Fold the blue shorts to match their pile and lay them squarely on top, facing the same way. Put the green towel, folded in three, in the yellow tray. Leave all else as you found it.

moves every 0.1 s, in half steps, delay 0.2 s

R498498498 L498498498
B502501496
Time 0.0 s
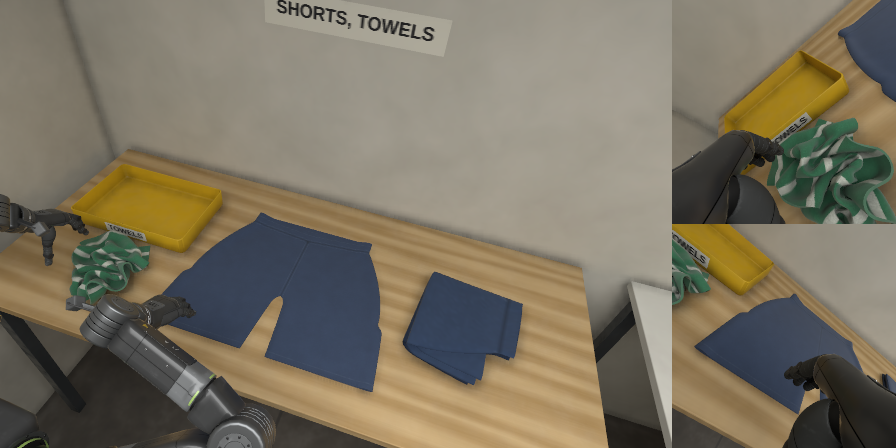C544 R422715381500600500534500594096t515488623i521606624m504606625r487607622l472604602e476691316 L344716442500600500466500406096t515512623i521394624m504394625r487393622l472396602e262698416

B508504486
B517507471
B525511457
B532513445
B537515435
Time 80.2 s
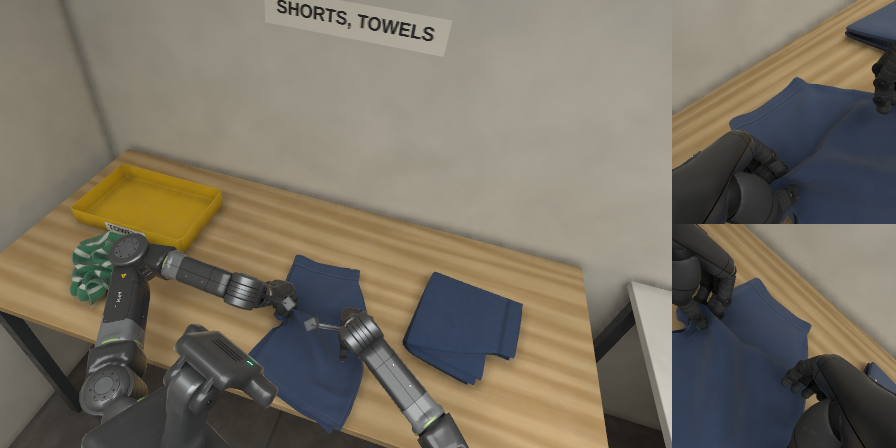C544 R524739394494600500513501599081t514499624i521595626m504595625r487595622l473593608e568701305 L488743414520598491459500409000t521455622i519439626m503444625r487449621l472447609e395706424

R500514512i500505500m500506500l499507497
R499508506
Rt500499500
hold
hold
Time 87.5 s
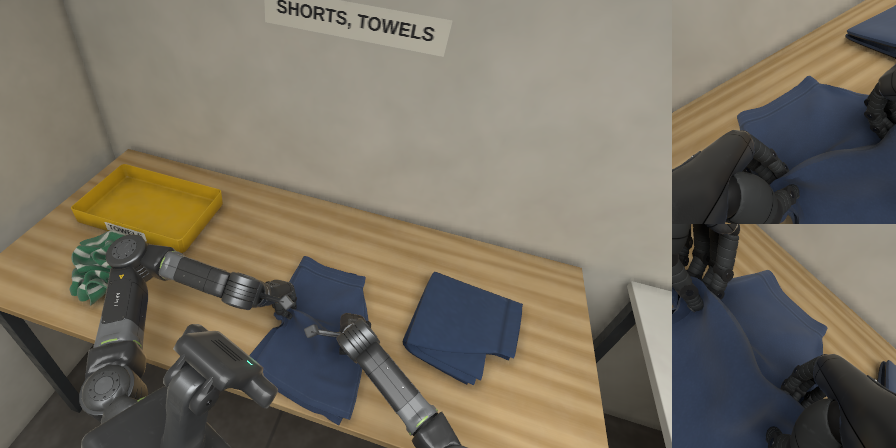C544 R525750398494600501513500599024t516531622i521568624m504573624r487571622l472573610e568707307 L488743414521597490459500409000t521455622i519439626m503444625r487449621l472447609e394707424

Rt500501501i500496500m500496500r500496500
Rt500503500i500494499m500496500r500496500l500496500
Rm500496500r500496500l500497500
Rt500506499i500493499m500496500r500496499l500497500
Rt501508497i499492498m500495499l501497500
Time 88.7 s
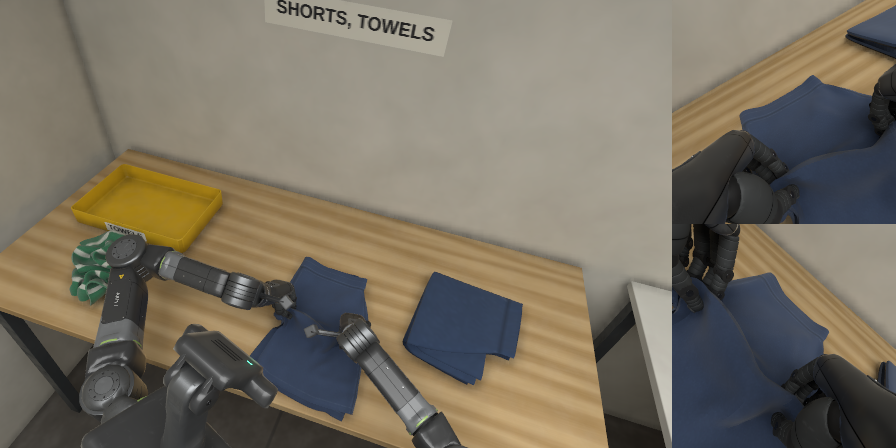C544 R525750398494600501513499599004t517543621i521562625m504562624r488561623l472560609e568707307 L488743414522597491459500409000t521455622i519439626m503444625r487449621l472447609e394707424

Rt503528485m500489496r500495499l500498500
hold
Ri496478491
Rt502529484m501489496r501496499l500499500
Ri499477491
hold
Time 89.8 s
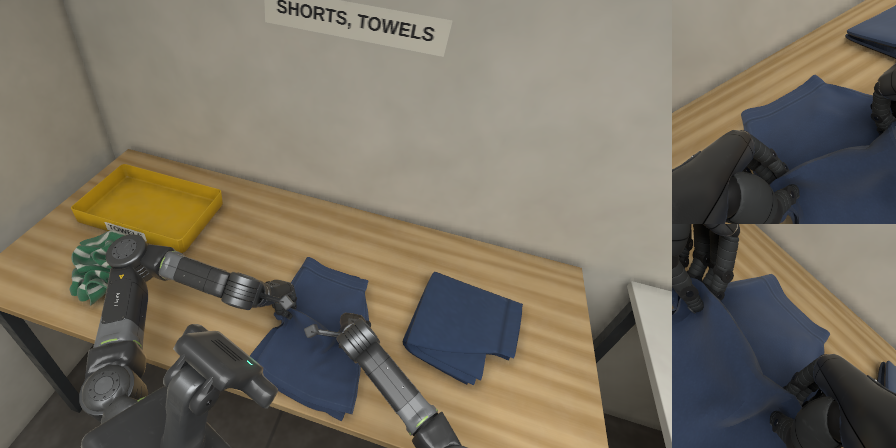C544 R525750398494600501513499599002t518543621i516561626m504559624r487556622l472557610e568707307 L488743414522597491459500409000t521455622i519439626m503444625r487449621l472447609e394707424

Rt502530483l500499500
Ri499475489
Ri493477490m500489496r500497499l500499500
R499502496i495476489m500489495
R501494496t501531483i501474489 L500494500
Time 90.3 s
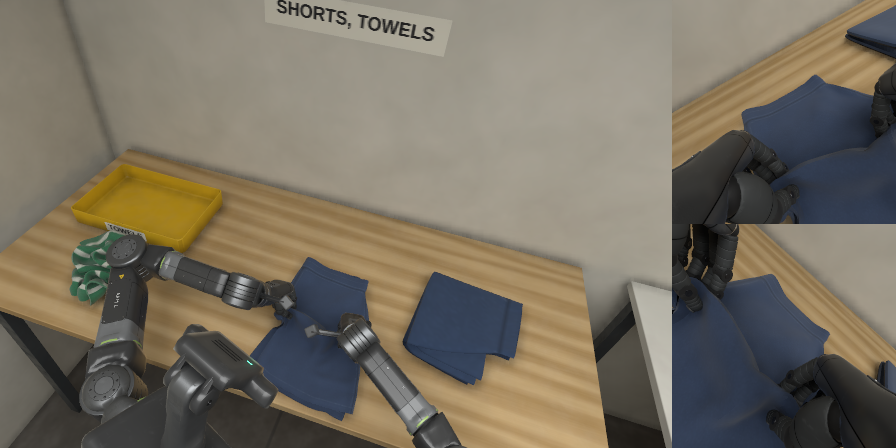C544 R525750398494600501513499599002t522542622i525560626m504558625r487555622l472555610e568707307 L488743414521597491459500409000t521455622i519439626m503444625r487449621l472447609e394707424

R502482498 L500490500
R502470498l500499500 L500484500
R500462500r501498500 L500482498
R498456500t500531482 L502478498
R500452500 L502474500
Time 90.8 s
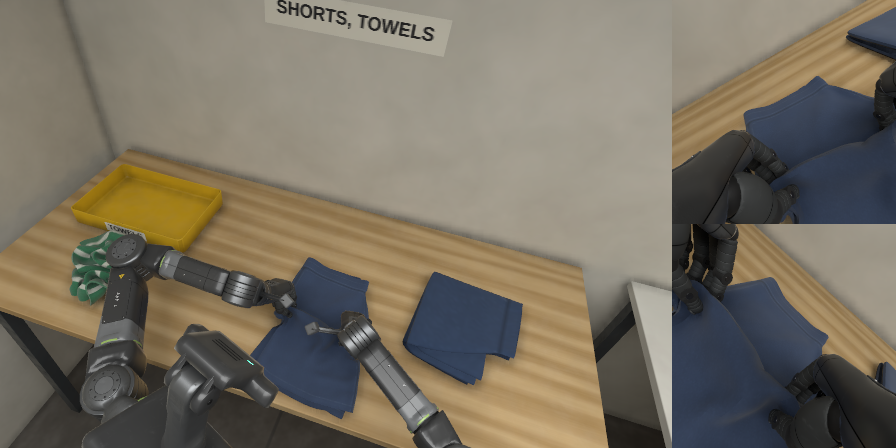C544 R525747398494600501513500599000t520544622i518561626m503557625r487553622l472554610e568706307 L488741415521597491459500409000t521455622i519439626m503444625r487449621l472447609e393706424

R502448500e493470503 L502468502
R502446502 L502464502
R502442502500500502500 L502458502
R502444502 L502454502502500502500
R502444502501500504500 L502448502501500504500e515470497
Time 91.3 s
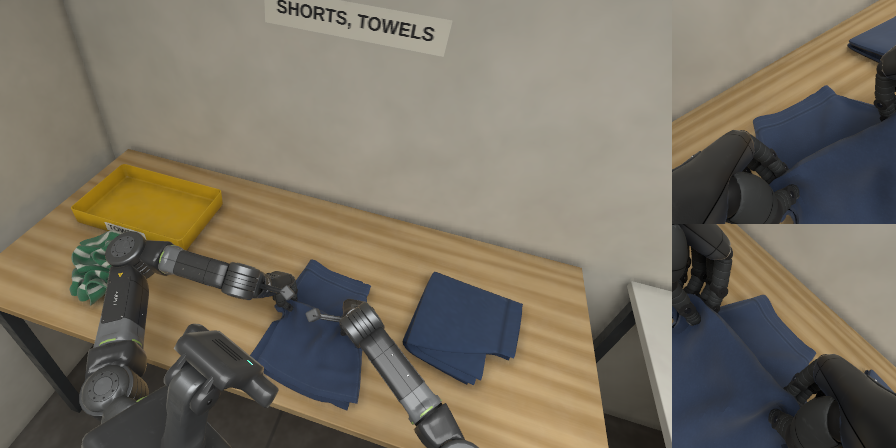C544 R525735399494600501513500599000t520544622i518562626m503557625r488553622l472554610e567699308 L488735415522597491459500409000t521455622i519439626m503444625r487449621l472447609e394703424

R504444503501500506500 L504446503501500506500e517468497
R504446503501498506500i501473489 L502444502503500505500e517472497
R504452503501498506500 L502446500503500505500e519474497
R501456504501500506500m501489495l500499500 L502448502503498507500e523472496
R502456502501500504500i497473488r500498500 L504450503503498507500e521470496
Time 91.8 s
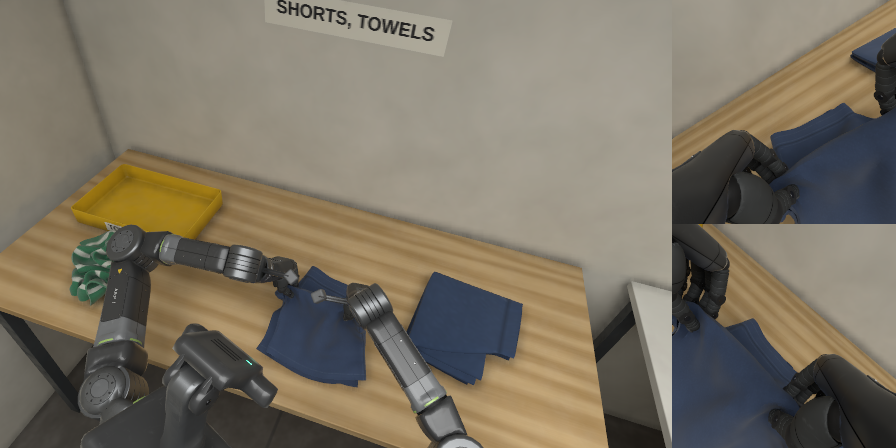C544 R526721400490599501512500599000t521544622i520562627m503557625r488552622l472554610e565694309 L489722417518598492459500409000t521455622i519439626m503444625r487449621l472447609e397697423

R502464500501500504500t498532481 L502456500
R502476500501500504500i497472488 L500468500502500502500
hold
L500494498
Rl500499500
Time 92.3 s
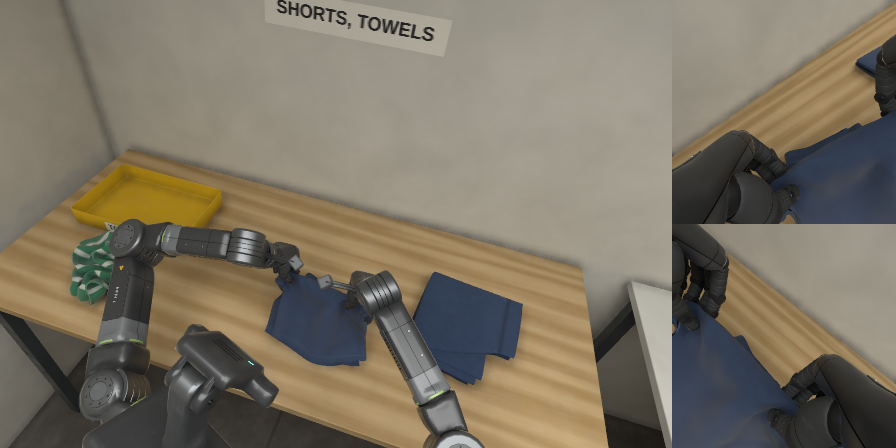C544 R526712402485599502512500599000t522544622i521561627m503555624r488551622l472553610e563691310 L489710418514599494459500409000t521455622i519439626m503444625r487449621l472447609e402690422

Rr500499499
hold
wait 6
R500486498502500500500 L500486498502500500500
R502474498504500501500 L502476498506500501500
R504466499506500499500 L504466499508500499500
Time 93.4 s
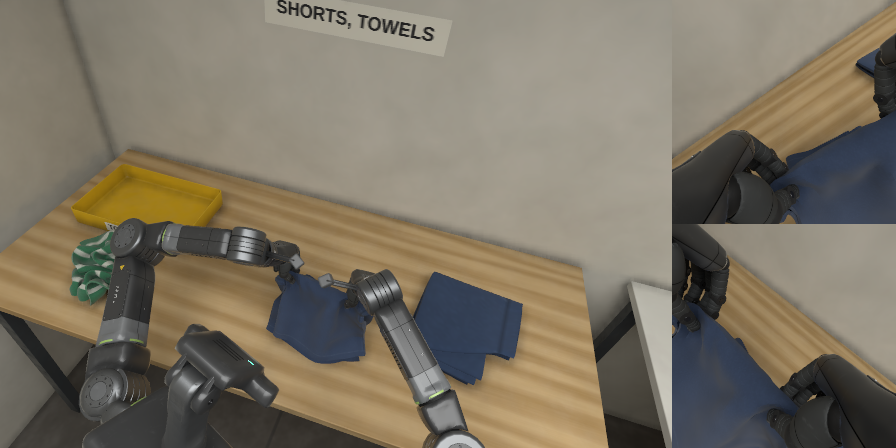C544 R526712402485599502512500599000t522544622i521561627m503555624r488551622l472552610e563691310 L489710418514599494459500409000t521455622i519439626m503444625r487449621l472447609e402690422

R504462501508502499500e497484493 L504462501508502499500
R506456501510504500500 L506458503510502500500
R506452501510504500500 L509456506513504498500
R508454501513504498500 L513456508514504499500
R510452502513506498500 L514454511514506499500
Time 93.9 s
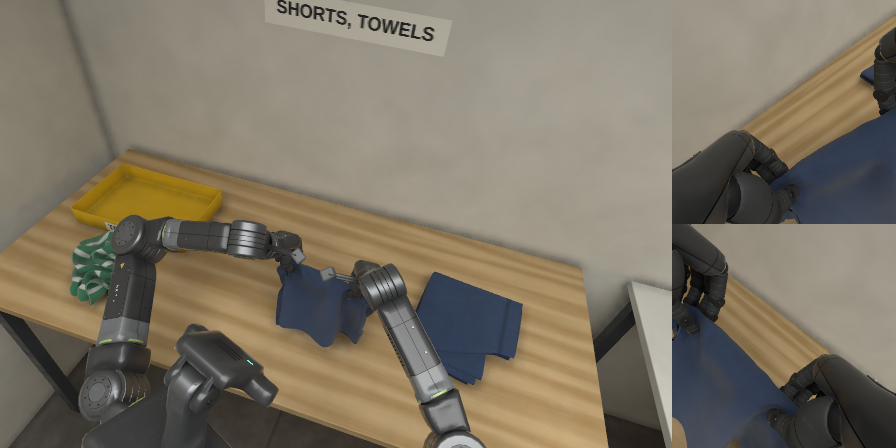C544 R527703403486599509513493599000t522544622i521561627m503555624r488551622l472552610e563688309 L490701419514599501458507409000t521455622i519439626m503444625r487449621l472447609e404686421

R510452500514508499500 L514454511515506497500
R510454500515508497500 L516454511515508495500
R512454500515510497500 L522458514517510495500
R514456499515512497500 L525460517517510495500
R514460499517514497500 L527462517517512495500
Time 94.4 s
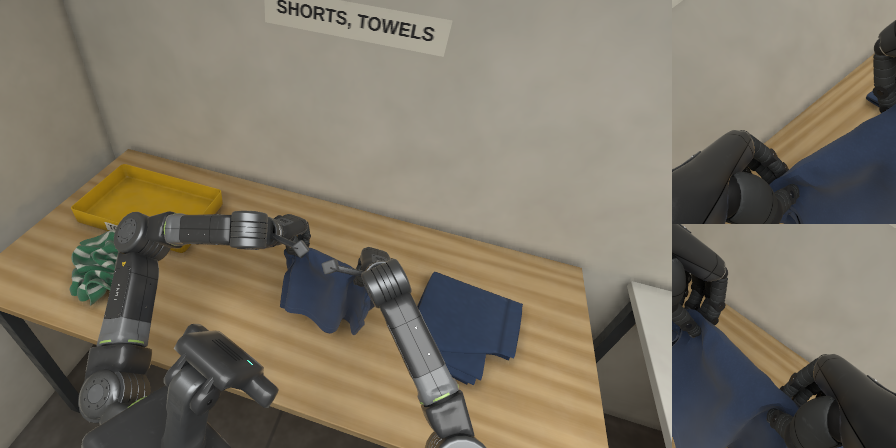C544 R530690404489597523520480596000t522544622i521562627m503555624r488551622l472552610e562683306 L495689424518597514452521415000t521455622i519439626m503444625r487449621l472447609e407681419

R513464496517514497500e501486484 L527464517517512495500t500469482e509490496
R513468496515514497500 L527470517517512495500
R513472496513514496500 L525474517515512497500r500501500l500501500
R511478498511512498500 L522478514513512496500
R508482499509510497500 L518482511511510496500
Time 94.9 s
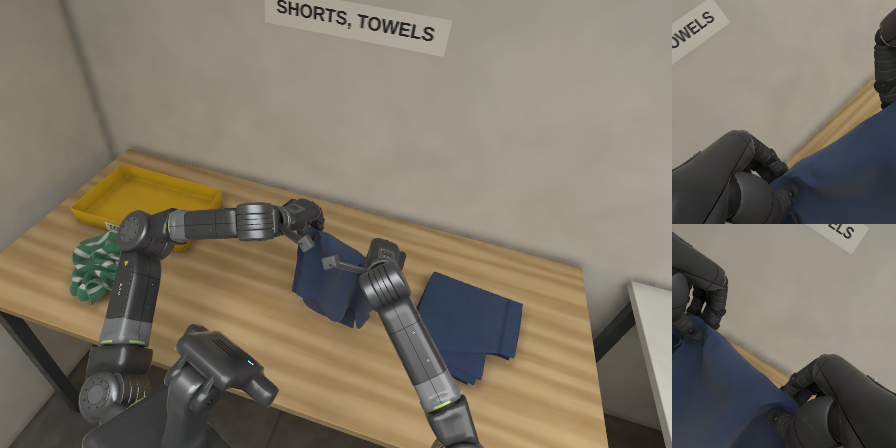C544 R534681405496593536531467589000t522544622i521562627m503555624r488551622l472552610e562680303 L503681429523594526445535424000t521455622i519438627m503444625r487449621l472447609e410680418

R504488499 L509490506
L504494501
R499496496502500500500
hold
hold
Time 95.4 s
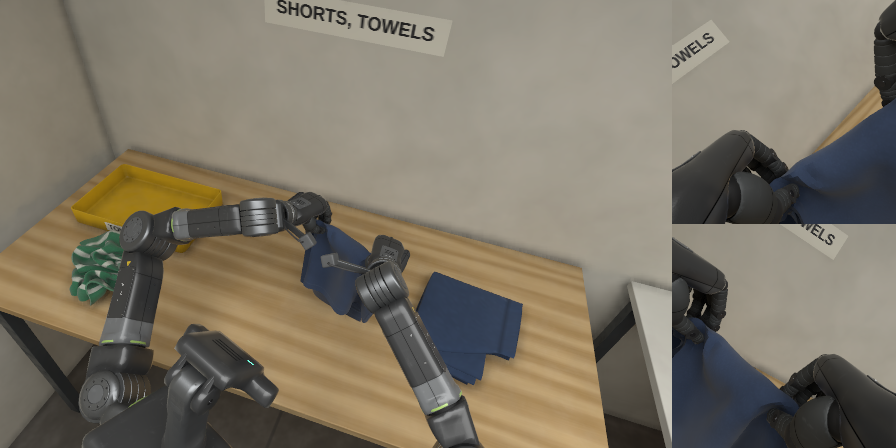C544 R536679405498592540534463586000t522544622i521562627m503555624r488551622l472552610e562679302 L506679432526592529442539428000t521455622i519438627m503444625r487449621l472448609e410680418

hold
B501500499
B506497492
R500498498 L498498498 B517492479
B529486463
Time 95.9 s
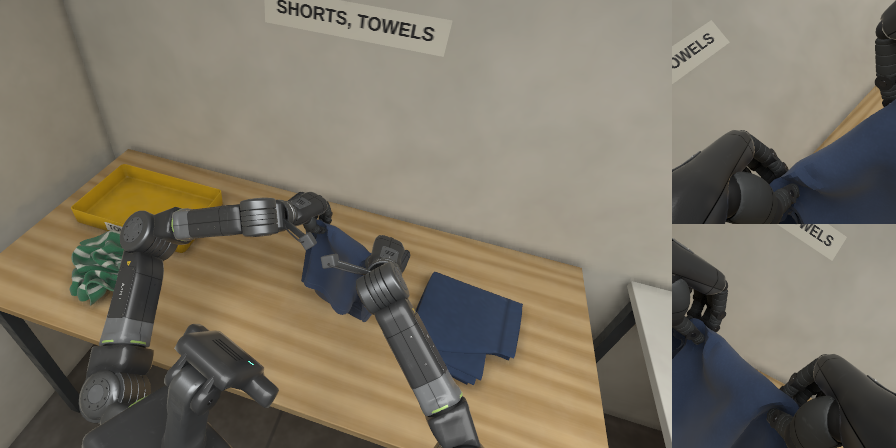C544 R536679405498591540534463586000t522544622i521562627m503555624r488551622l472552610e563680302 L506679431526592529442539429000t521455622i519438627m503444625r487449621l472448609e411680419

B539481450
B547476440
B551474435
B552473432
B549474435
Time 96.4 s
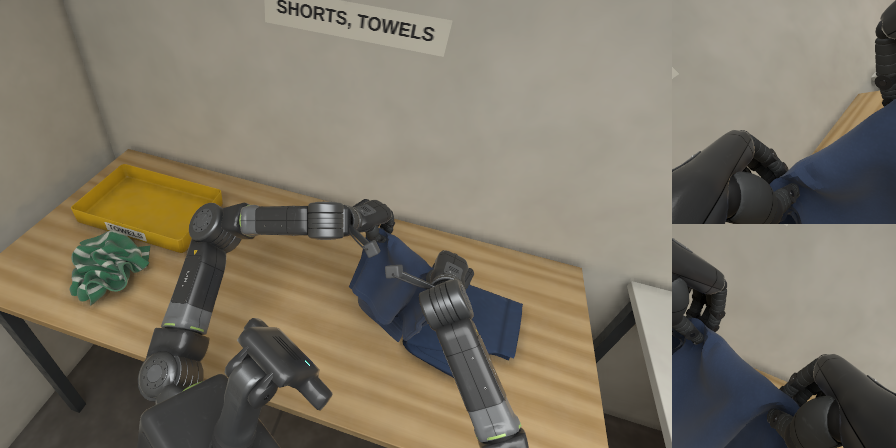C544 R579680393506592540550463578000t522544622i521562627m503555624r488551622l472552610e585680286 L554680425531592523429539441000t521454622i519438627m503444625r487450621l472448609e458680430

B545477441
B537481451
B526487465
B515493481
hold
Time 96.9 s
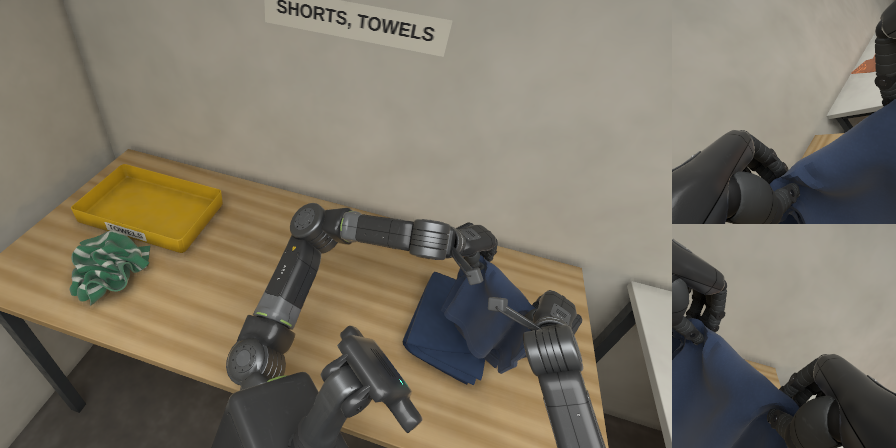C544 R617680372513592538564463568000t522544622i521562627m503555624r488551622l472552610e602679268 L599680408535592517420539455000t521454622i519438627m503444625r487450621l472448609e501680432

hold
L495498503500500500500
hold
hold
hold
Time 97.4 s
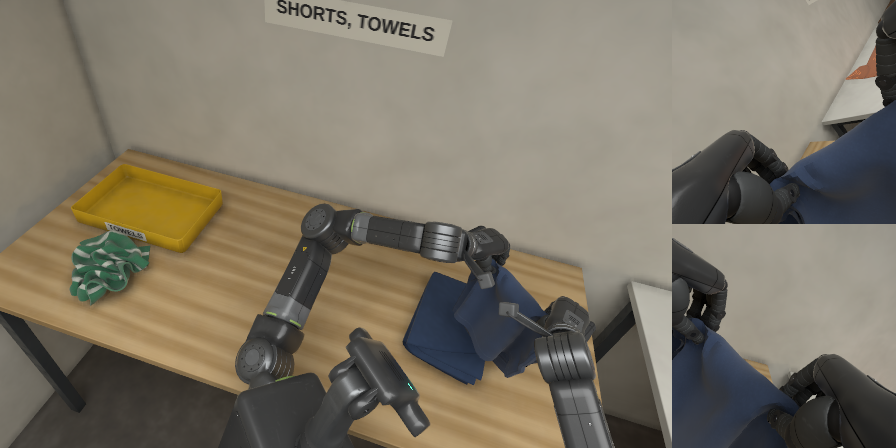C544 R619679370514591538565462566000t522544622i521562627m503556625r488551622l472552610e604679264 L602679406535592517419539456000t521454622i519438627m503444625r487450621l472448609e509680431

hold
hold
hold
hold
hold
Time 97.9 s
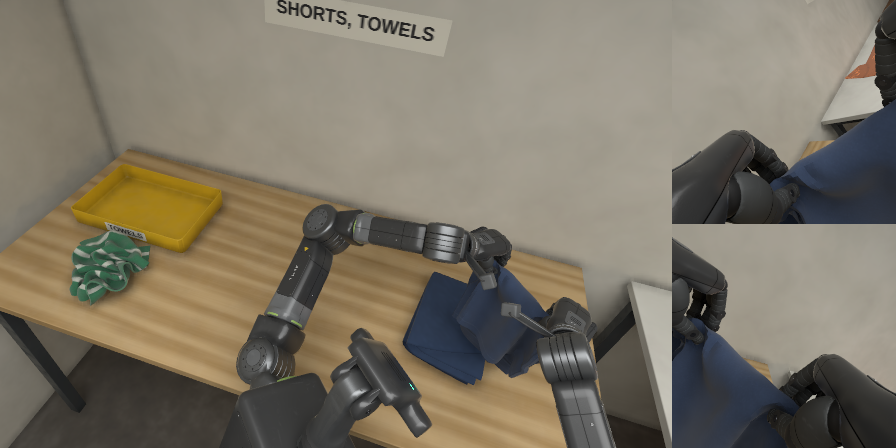C544 R620679370514591538565463566000t522544622i521562627m503556625r488551622l472552610e605680264 L602679406535592517419539456000t521454622i519438627m503444625r487450621l472448609e510680431

hold
hold
hold
hold
hold
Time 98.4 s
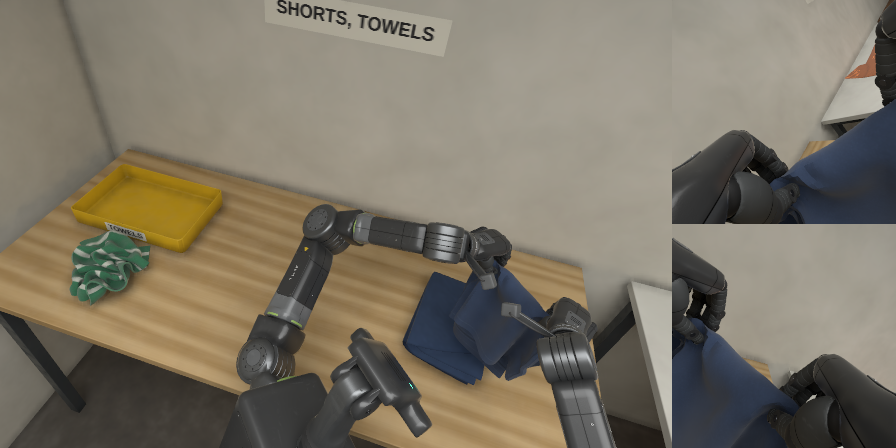C544 R620679370514591538565463566000t522544622i521562627m503556625r488551622l472552610e605680264 L603679406535592517419539456000t521454622i519438627m503444625r487450621l472448609e510680431

hold
hold
hold
hold
hold
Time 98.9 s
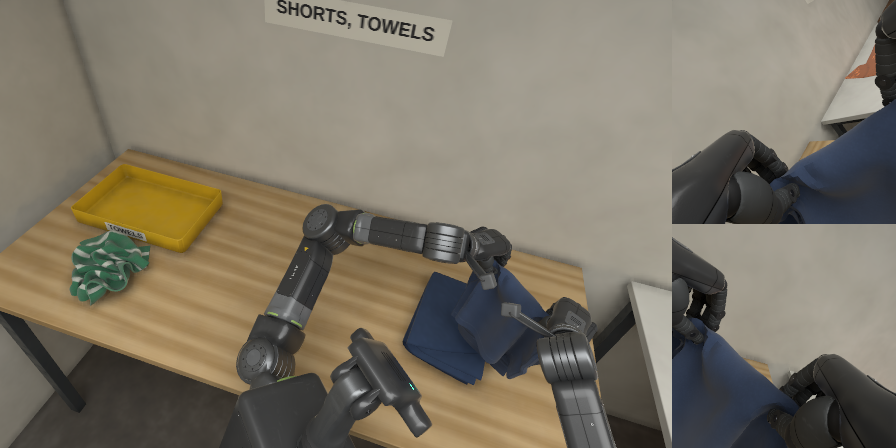C544 R620679370514591538565463566000t522544622i521562627m503556625r488551622l472552610e605680264 L603679406535592517419539456000t521454622i519438627m503444625r487450621l472448609e510680431

hold
hold
hold
hold
hold
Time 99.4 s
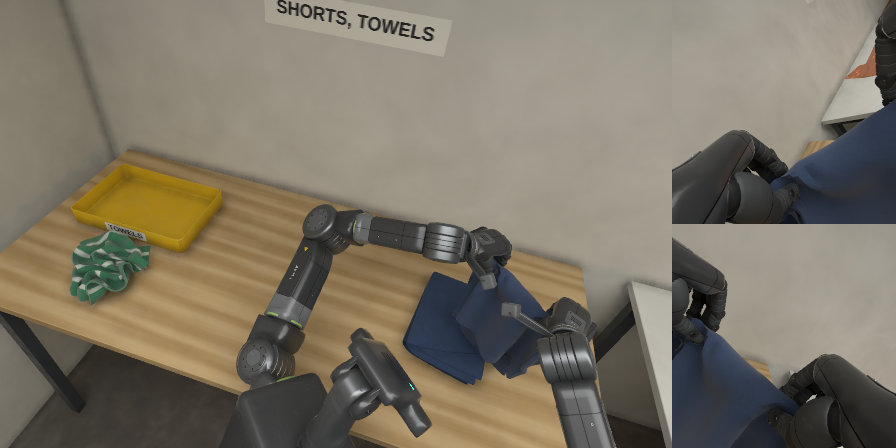C544 R620679370514591538565463566000t522544622i521562627m503556625r488551622l472552610e605680264 L603679406535592517419539456000t521454622i519438627m503444625r487450621l472448609e510680431

hold
hold
hold
hold
hold
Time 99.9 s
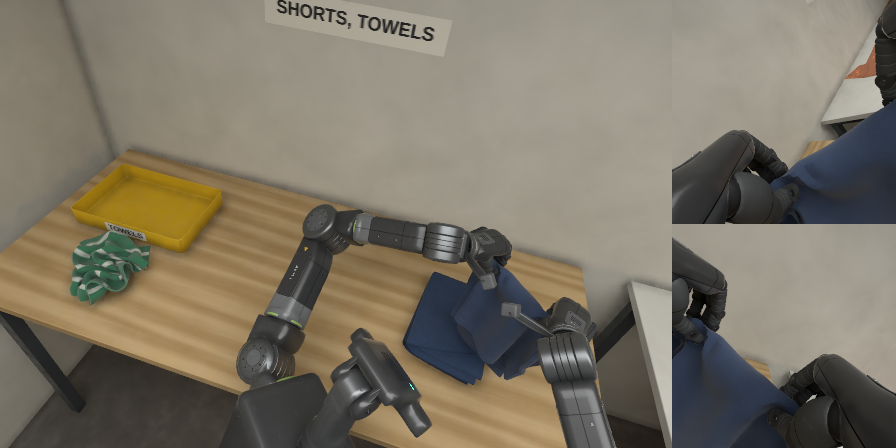C544 R620679370514591538565463566000t522544622i521562627m503556625r488551622l472552610e605680264 L602679406535592517419539456000t521454622i519438627m503444625r487450621l472448609e510680431

hold
hold
hold
hold
hold
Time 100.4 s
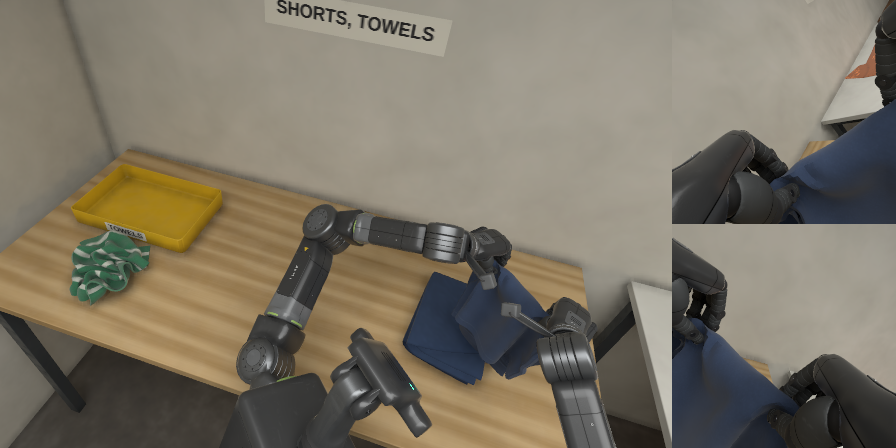C544 R620679370514591538565463566000t522544622i521562627m503556625r488551622l472552610e605680264 L603679406535592517419539456000t521454622i519438627m503444625r487450621l472448609e510680431

hold
hold
hold
hold
hold
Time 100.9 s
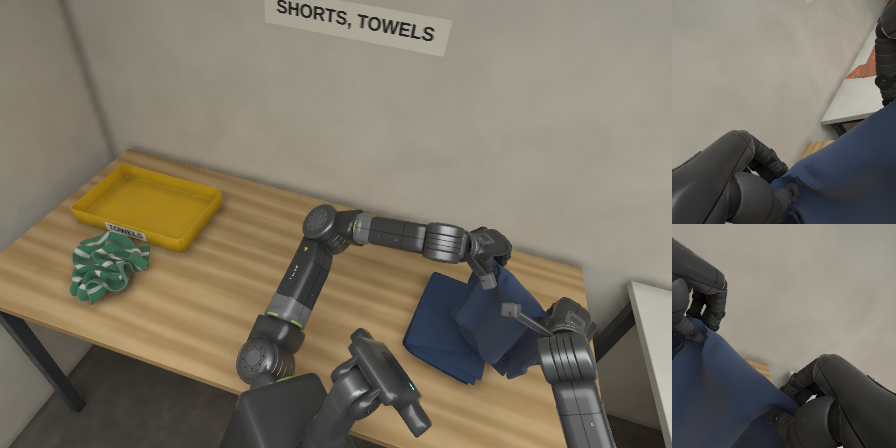C544 R620679370514591538565463566000t522544622i521562627m503556625r488551622l472552610e605680264 L603679406535592517419539456000t521454622i519438627m503444625r487450621l472448609e510680431

hold
hold
hold
hold
hold
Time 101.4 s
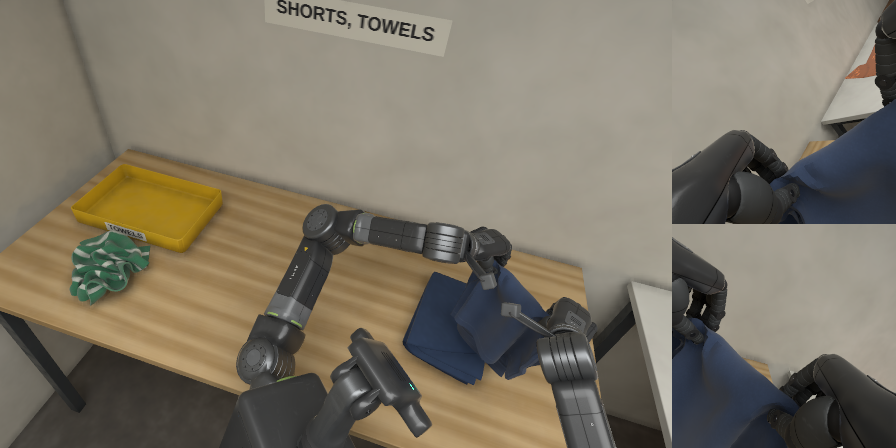C544 R620679370514591538565463566000t522544622i521562627m503556625r488551622l472552610e605680264 L602679406535592517419539456000t521454622i519438627m503444625r487450621l472448609e510680431

hold
hold
hold
hold
hold
hold
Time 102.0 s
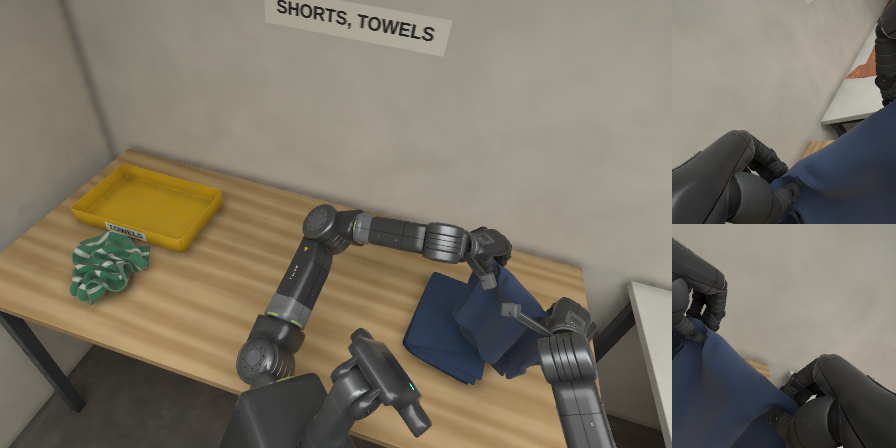C544 R620679370514591538565463566000t522544622i521562627m503556625r488551622l472552610e605680264 L603679406535592517419539456000t521454622i519438627m503444625r487450621l472448609e510680431

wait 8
R502498498502504500500 L508496501502504498500
R506498499504508501500 L520498504504508499500
R513498498504512501500 L531498508504510499500
R514496499506514501500 L535498508504512499500
R514496499508516499500 L539496509505516497500
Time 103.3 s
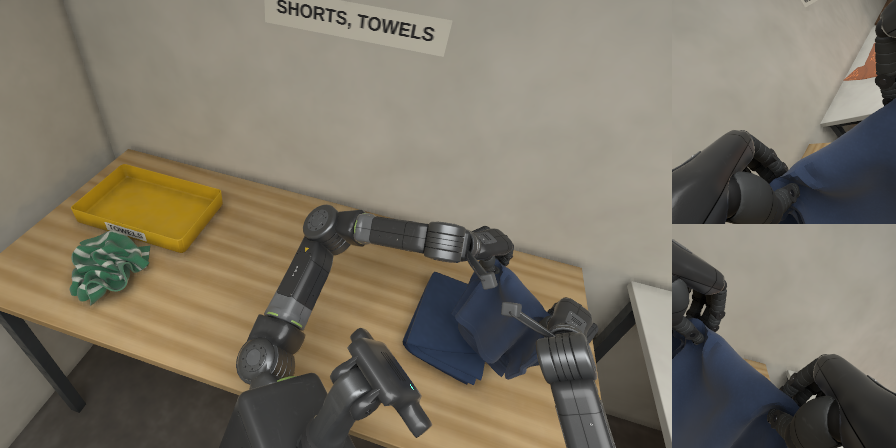C544 R621679370515591539567462563000t522544622i521562627m503556625r488551622l472552610e605680265 L605679407536592517417540460000t521454622i519438627m503444625r487450621l472448609e511681431

R516496501508518499500 L543498510507518495500
R518498501506518499500 L547498511507518495500
R518498503506520499500 L551498511507518497500
R518496503508520499500 L551498509507520495500
R518496503508520499500 L551498509507520495500e522508490
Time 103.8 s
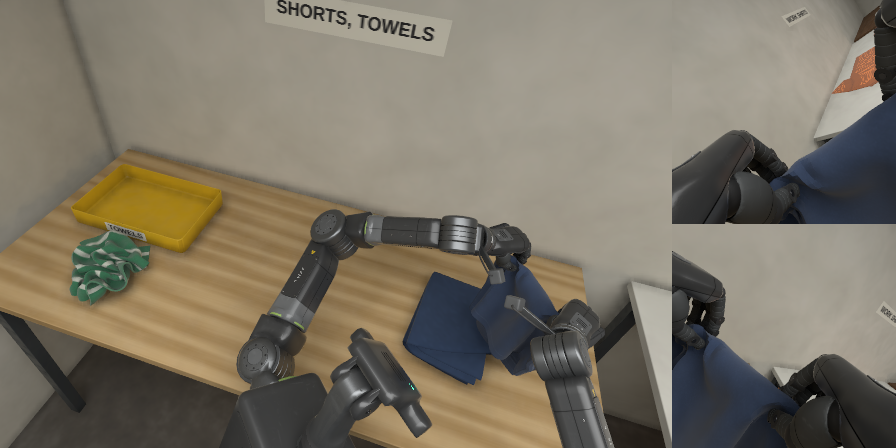C544 R626680371521589541576459550000t522544622i521562627m503556625r488551622l472552610e604679266 L617679410540590516414543475000t522454622i519438627m503444625r487450621l472448609e517684430

R518496503508522499500 L551498509507520495500
R515496505509522497500 L553496510507520493500
R515498507509522496500 L553500508509520494500
R515500509509522496500t499532481 L552500507507520493500
R513500508509520497500e494492523 L548500505507520493500
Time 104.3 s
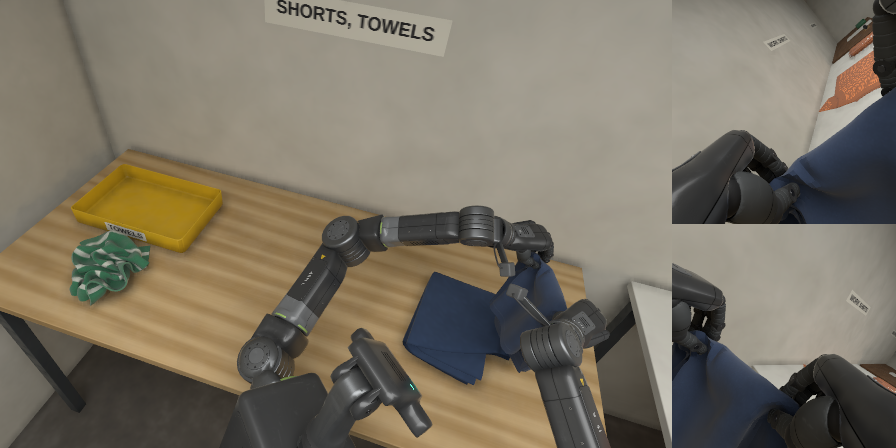C544 R631679372529586543583456534000t522544622i521562627m503556625r488551622l472552610e604678269 L630679412546588514412547492000t522454622i519438627m503445625r487450621l472448609e522686427

R511500508507520497500 L546502506507520493500
R511502508507520495500 L544502504505518493500
R510506510507518495500 L542504504505516493500
R510506510507516497500 L538504503505516493500
R508502510505516497500 L534504502503516492500
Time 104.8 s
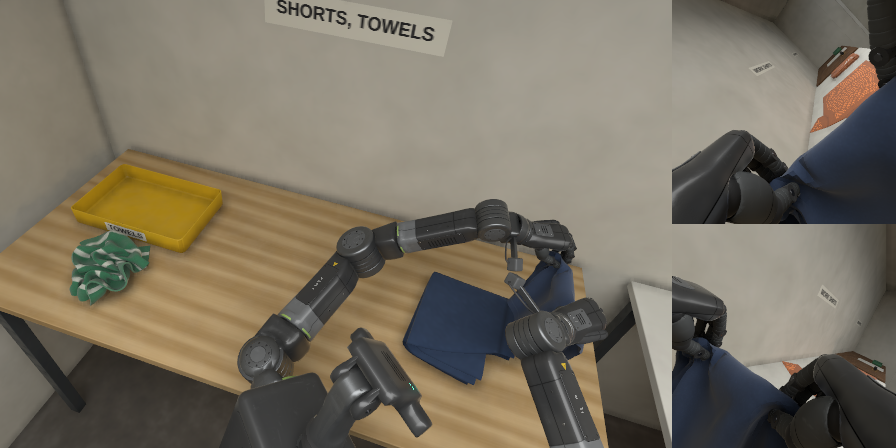C544 R635680375539582542586451515000t521544622i521562627m503556625r488551622l472552610e602677275 L644680414552585510415551510000t522454622i519438627m503445625r487450621l472448609e531689422

R504502509505514495500 L530502501503514494500
R503502507505512495500 L527502499503512494500
R503502505505510497500 L521500498503510494500
R503500505503510496500 L516502499503508494500
L509500497
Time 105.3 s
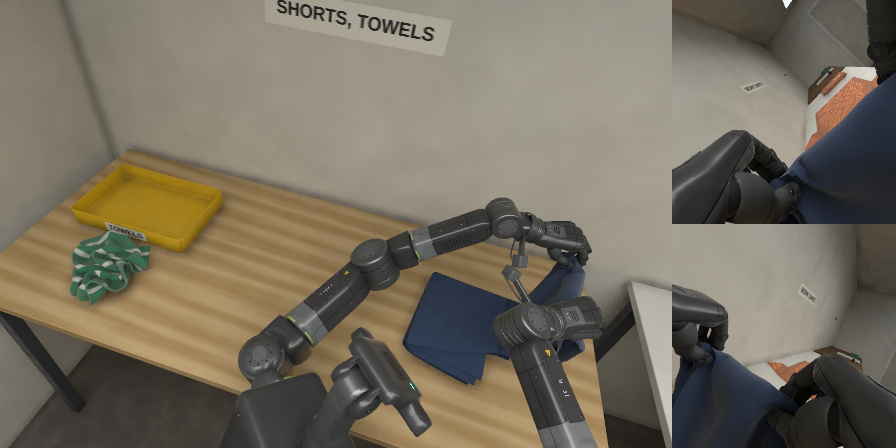C544 R639682378548578540585448501000t521544622i521562627m503556625r488551622l472552610e601677282 L654682415558581505420555524000t522454622i519438627m503445625r487450621l472448609e540692414

hold
hold
hold
hold
hold
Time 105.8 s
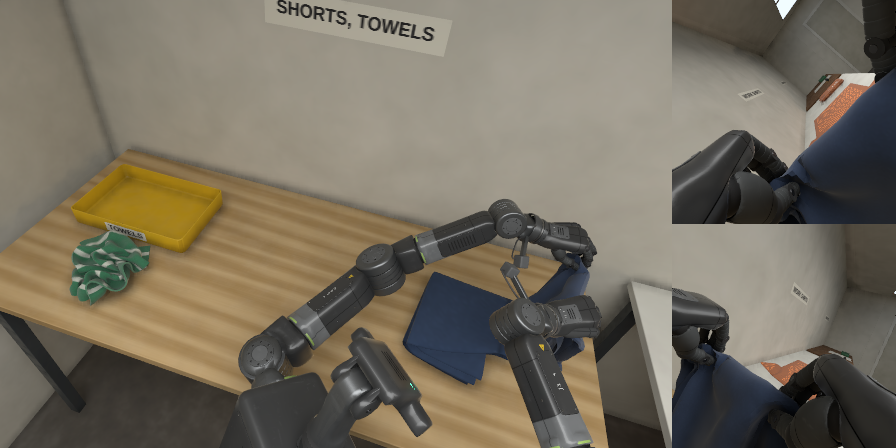C544 R639682379550578539585447497000t521544622i521562627m503556625r488551622l472552610e601677284 L656682415559580504422556527000t522454622i519438627m503445625r487450621l472448609e541692412

L496498497
hold
hold
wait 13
R498496498502500502500
R498496500498502512500 L494498497500502500500
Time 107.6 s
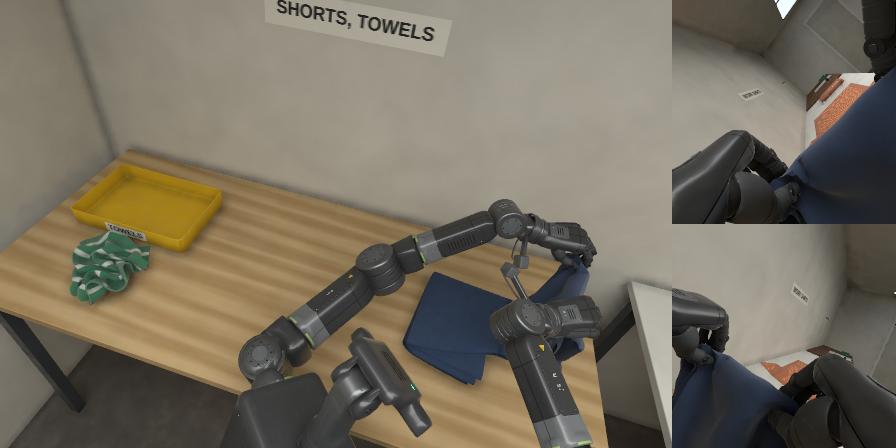C544 R639682379550578539585447498000t521544622i521562627m503556625r488551622l472552610e601677284 L656682415559580504422556527000t522454622i519438627m503445625r487450621l472448609e541692413

R500496500492504521500
R498494502491506525500 L494498501500502500500
R498496502491506525500 L494498501500502500500
R496498501491504525500 L494500499500504500500
R496500499490504523500e482490531 L492502499
